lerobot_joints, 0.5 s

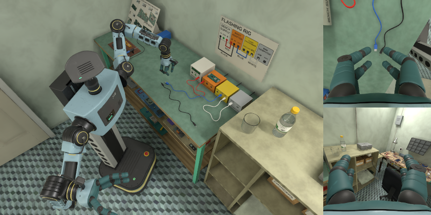R joints 20 56 44 121 -98 75 -100, 452 -421 469, 96 28 -7, 29 -94 17, 112, tips 19 -66 131, 19 66 131, -19 66 131, -19 -66 131. L joints 51 135 -62 129 111 -70 71, 237 478 147, 4 0 -100, -27 -96 -1, 25, tips 19 21 131, 19 -21 131, -19 -21 131, -19 20 131. Torso joints 655. Base. Camera 687 -508 1157, -29 53 -80, 92 39 -7
{"right_j1.pos": 19.9, "right_j2.pos": 56.1, "right_j3.pos": 43.9, "right_j4.pos": 120.9, "right_j5.pos": -98.4, "right_j6.pos": 74.8, "right_j7.pos": -100.2, "right_grip.pos": 100, "right_thumb_x.pos": 18.6, "right_thumb_y.pos": -65.9, "right_thumb_z.pos": 131.2, "right_index_x.pos": 18.6, "right_index_y.pos": 65.7, "right_index_z.pos": 131.2, "right_middle_x.pos": -18.6, "right_middle_y.pos": 65.7, "right_middle_z.pos": 131.2, "right_ring_x.pos": -18.6, "right_ring_y.pos": -65.7, "right_ring_z.pos": 131.2, "left_j1.pos": 51.0, "left_j2.pos": 135.4, "left_j3.pos": -62.4, "left_j4.pos": 128.9, "left_j5.pos": 110.9, "left_j6.pos": -70.3, "left_j7.pos": 71.1, "left_grip.pos": 22, "left_thumb_x.pos": 18.5, "left_thumb_y.pos": 20.6, "left_thumb_z.pos": 130.9, "left_index_x.pos": 18.6, "left_index_y.pos": -20.5, "left_index_z.pos": 131.2, "left_middle_x.pos": -18.6, "left_middle_y.pos": -20.9, "left_middle_z.pos": 130.9, "left_ring_x.pos": -18.6, "left_ring_y.pos": 20.4, "left_ring_z.pos": 130.9, "t1.pos": 655.4, "forward.pos": 0.0, "left.pos": 0.0, "turn_left.pos": 0.0}

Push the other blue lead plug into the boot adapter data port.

{"right_j1.pos": 19.9, "right_j2.pos": 56.1, "right_j3.pos": 43.8, "right_j4.pos": 120.9, "right_j5.pos": -98.4, "right_j6.pos": 74.7, "right_j7.pos": -100.1, "right_grip.pos": 100, "right_thumb_x.pos": 18.6, "right_thumb_y.pos": -65.8, "right_thumb_z.pos": 131.2, "right_index_x.pos": 18.6, "right_index_y.pos": 65.7, "right_index_z.pos": 131.2, "right_middle_x.pos": -18.6, "right_middle_y.pos": 65.7, "right_middle_z.pos": 131.2, "right_ring_x.pos": -18.6, "right_ring_y.pos": -65.7, "right_ring_z.pos": 131.2, "left_j1.pos": 51.0, "left_j2.pos": 135.3, "left_j3.pos": -62.4, "left_j4.pos": 128.8, "left_j5.pos": 110.9, "left_j6.pos": -70.3, "left_j7.pos": 71.2, "left_grip.pos": 22, "left_thumb_x.pos": 18.6, "left_thumb_y.pos": 19.9, "left_thumb_z.pos": 130.9, "left_index_x.pos": 18.6, "left_index_y.pos": -20.7, "left_index_z.pos": 131.2, "left_middle_x.pos": -18.6, "left_middle_y.pos": -21.2, "left_middle_z.pos": 131.4, "left_ring_x.pos": -18.6, "left_ring_y.pos": 20.5, "left_ring_z.pos": 130.8, "t1.pos": 655.4, "forward.pos": 0.7, "left.pos": 2.0, "turn_left.pos": 0.0}
